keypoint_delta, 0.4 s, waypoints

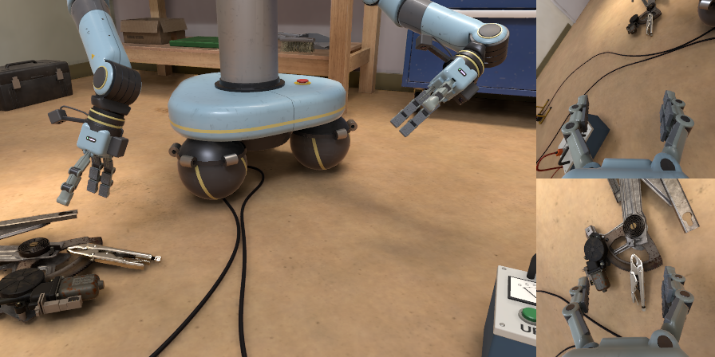R -362 356 723, -37 89 -26, 7 30 95, 104. L 262 227 772, -74 52 -43, -10 56 83, 104. Camera 502, -1 41 91, 100 2 0

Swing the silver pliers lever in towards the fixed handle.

done
